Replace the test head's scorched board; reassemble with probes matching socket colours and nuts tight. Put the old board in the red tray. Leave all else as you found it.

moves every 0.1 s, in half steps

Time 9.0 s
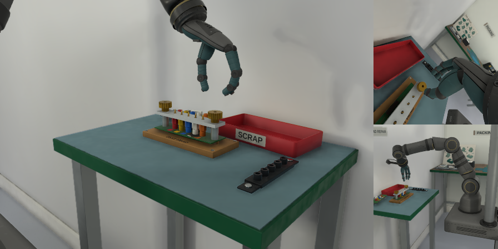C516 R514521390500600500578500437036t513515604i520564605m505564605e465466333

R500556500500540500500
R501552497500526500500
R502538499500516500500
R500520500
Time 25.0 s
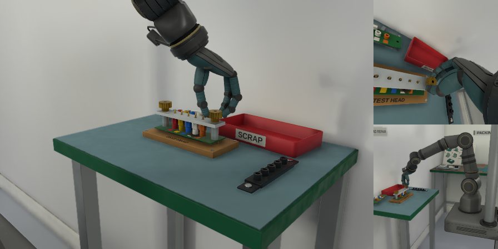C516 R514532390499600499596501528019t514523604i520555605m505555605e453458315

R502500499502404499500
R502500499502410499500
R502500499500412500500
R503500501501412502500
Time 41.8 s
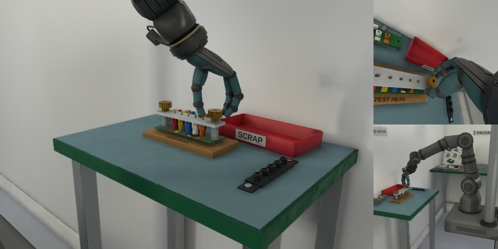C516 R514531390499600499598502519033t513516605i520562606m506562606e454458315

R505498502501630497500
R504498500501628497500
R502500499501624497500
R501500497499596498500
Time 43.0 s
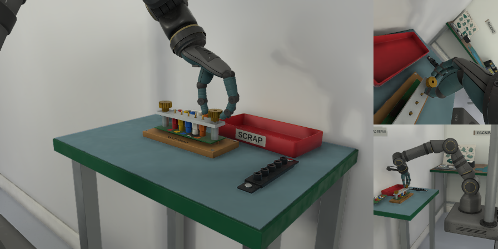C516 R514531390500600500576500435030t513518605i520560606m506560606e466467333

Ri500494500m500494500
Rt500505500i500494500m500494500
Rt500500499i500494500m500494500
Rt500501499i500498499m500498499
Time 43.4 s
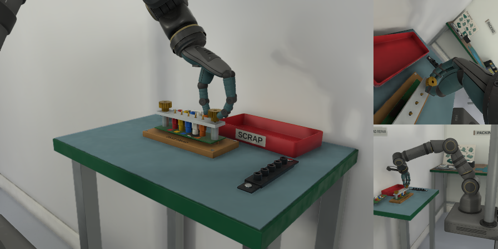C516 R514531390500600500576500435022t513520605i520555606m506554606e466467333

Rt501507498i500497498m499497498
Rt501513497i499495498m499496497
R501498502500492500500t501516496i499493498m499494497
R503498501500458500500m500494498
R502498499500420500500t502513497
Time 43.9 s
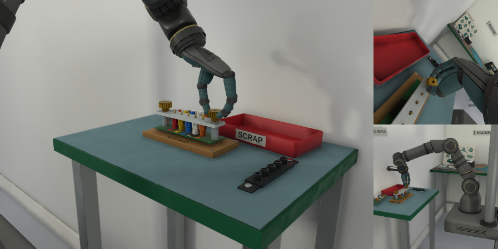C516 R514532390500600500580500440019t512523604i520554605m505554605e465466332

R502498499500388500500
R502498499500372500500
R500500500501364502500
R499500498501364502500
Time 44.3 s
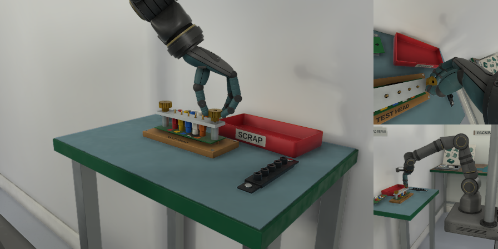C516 R514532390499600499600501505019t514523604i520554605m505554605e456459319

R500500500500378500500
R500500500502392499500
R502500499502404499500
R502500499503410501500t499512497i499492498
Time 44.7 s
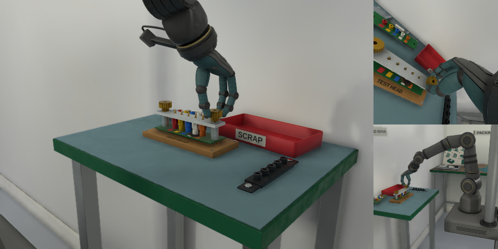C516 R514532390500600499575501566019t514524604i520555605m505555605e451458312

R503500501503412501500
R503498501503424501500
R502494504503450501500
R501492502
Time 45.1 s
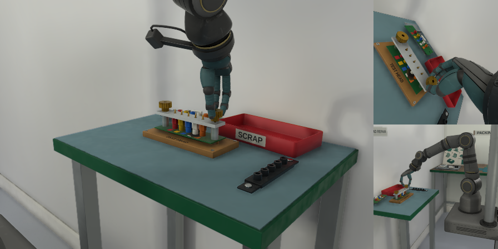C516 R514531390500600500539500592019t513523604i521555605m505555605e454458313

R501490502501492502500
R500492500
hold
hold
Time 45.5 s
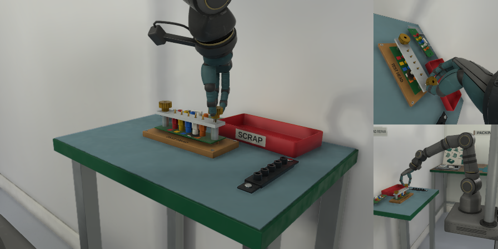C516 R514530390500600500536500593019t512523604i521554605m505555605e454458313

hold
R500490500
R499480498500502500500
R493474495500510500500
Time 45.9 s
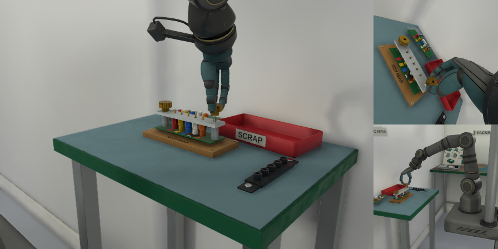C516 R514528390500600500537500593019t512523604i521554605m505555605e454458312

R485478487500522500500
R472500480500532500500
R465522475500542500500t502513496i498493498m500493497
R462538472500546500500
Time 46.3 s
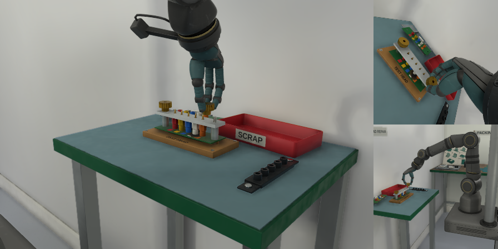C516 R509529387500600500554500584019t512523604i520554605m506554605e447457309

R461544470500548500500
R461546470498548501500
R461546470498548501500e445506503
R461546470500548500500e443508511
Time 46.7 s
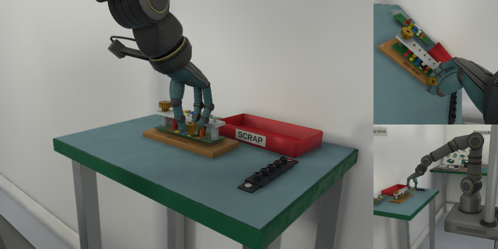C516 R502536382500600500575500566019t513523604i520554605m506554605e439458307

R463544471500546500500
R472540476500536500500
R483534484500526500500
R491528491
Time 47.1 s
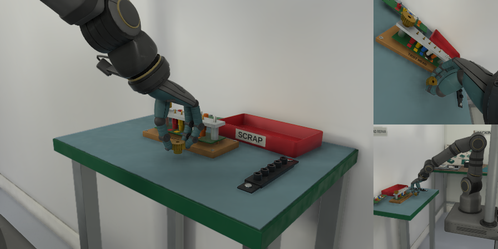C516 R497543378501600500587500550019t513523604i520554605m506554605e431459310

R496520497
R500512500501502502500
hold
hold
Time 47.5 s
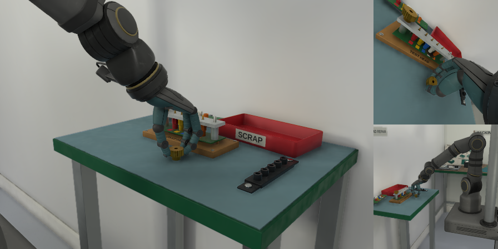C516 R497545378500600500587500548019t513523604i520554605m506554605e431459311

hold
R502502499t500510498i499494499m500496499
Rt500503499i500498499m500498499
Rt500499500i500501500m500501500
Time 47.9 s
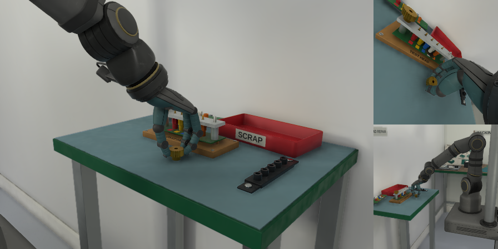C516 R497545378500600500587500548020t513522604i520554605m506555605e431459311

R503500501t500499500
R501486502t500499500i500502500m500502500
R501472502t500498500i500503500m500503500
R499458507500508500500t500495500i500507500m500506500
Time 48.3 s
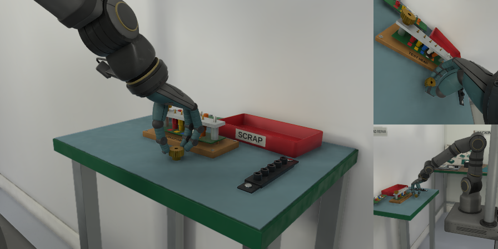C516 R497543378500600500588500548025t513520604i520557605m506558605e431459310

R497456513500516500500t500494500i500507500m500507500
R496462524500528500500t500496500
R495472531500538500500
R495478538500546500500
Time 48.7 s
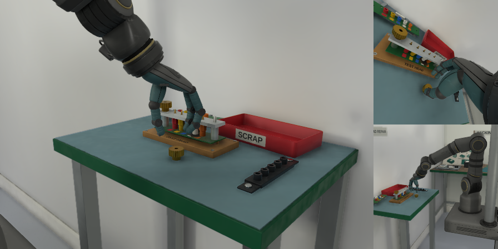C516 R496537382500600500594500533036t512515604i520564605m506564605e428460312

R493482539500548500500
R493482539500548500500
R493480539500548500500
R494480541500548500500
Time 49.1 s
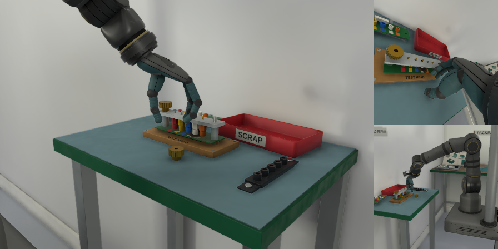C516 R495533389500600500600500505036t512515604i520564605m506564605e429461320

R494482541500548500500
R493484539500548500500
R493484539500548500500
R493482539500548500500
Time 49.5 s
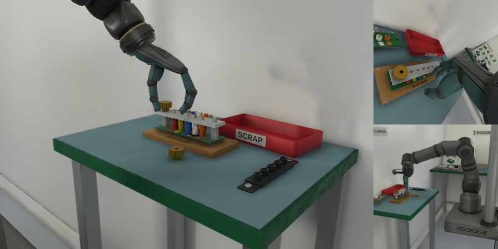C516 R493530395501600500597499477036t512515604i520564605m506564605e426466332

R493482539501548502500
R493484539501548502500
R493484539501548502500
R493482539500548500500
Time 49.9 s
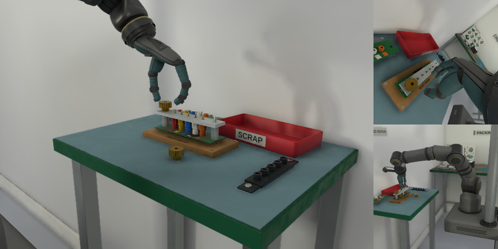C516 R492527402500600500587500450036t512515604i520564605m506564605e426474345

R493482539500548500500
R493486539500548500500
R494496537500546500500
R495514531500538500500
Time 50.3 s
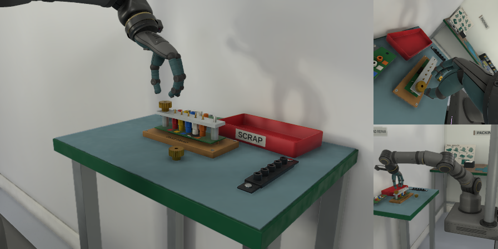C516 R490525409501600500570500428036t512515604i520564605m506564605e431484356

R498532523500530500500
R500536513501518502500
R501532506
hold
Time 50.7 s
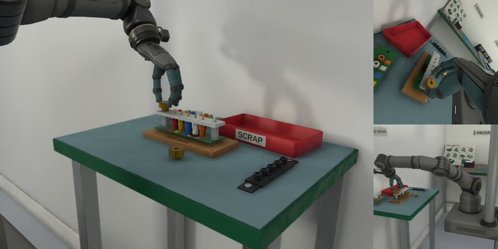C516 R490531411500600500561500421036t513515604i520564605m506564605e435489361

R502508499500500500500
hold
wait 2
Rt500506500i500495500m500495500
hold
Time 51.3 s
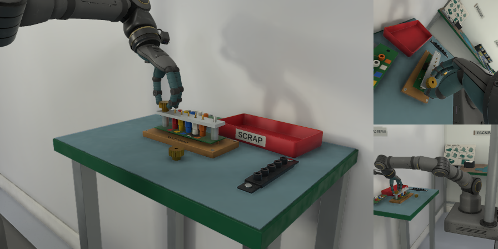C516 R490531411500600500562500421034t513516605i520563605m506563605e435490361

Ri500495500m500495500
Rt500505500i500495500m500495500
Rt500504500i500495500m500495500
Rt500499500i500494500m500495500
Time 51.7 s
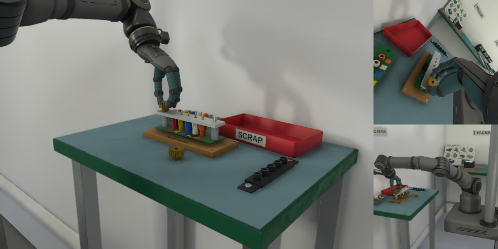C516 R490531411500600500562500421022t513521605i520556605m506556605e435490361

Ri500494500m499500500
Rt500505499i499498499m500498499
Rt501515497i499496498m500495498
Rt502518495i499494497m500492497
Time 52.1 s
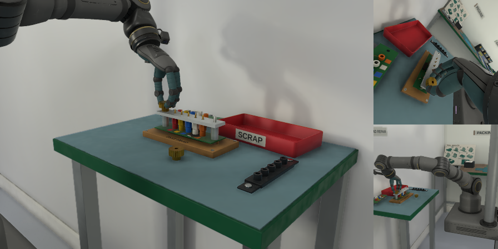C516 R490531411500600500562500421019t513523605i520554605m505555605e435490361

R501500497500480500500i499493498
R501498497500444500500t501516495i499492498e461458461
R501498497500406500500
R502498499500378500500m500492497
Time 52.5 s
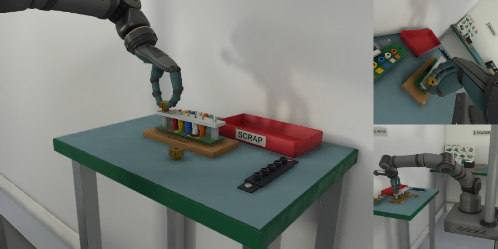C516 R490531411500600500584500446019t513523604i521553605m505555605e430484356

R502498499500364500500t501517495e472404389
R502498499500358500500t501518494i498491497
R502500499500358500500t501521493i498490497m499491496
R502500499500358500500t501522492m499490496
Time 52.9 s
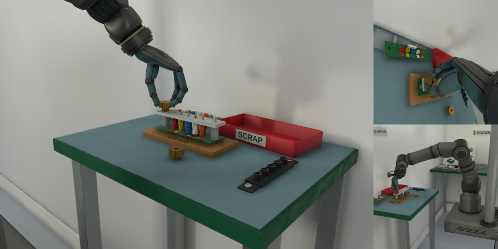C516 R490531411500600500597500525018t514523604i521553605m505554605e428469337

R502502499500364500500
R502502499501378502500i498489496
R502500499501390502500
R502500499501398502500
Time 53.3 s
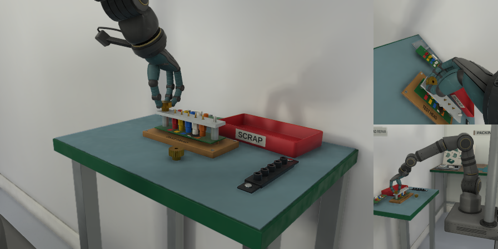C516 R490532411500600499557501582018t513524604i521554605m505555605e443460323

R504500498500400500500
R504500498501400502500
R504500498501390502500e516514550
R504500500502376504500e510530587
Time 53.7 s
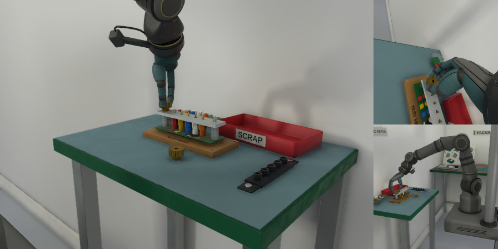C516 R490531411501600498500502600018t513525604i521554605m505555605e449460324

R503500501502364504500t500519493e508552619
R504498503504358503500e515574638
R504498503502364504500e523590636
R503500501502374504500e532594618
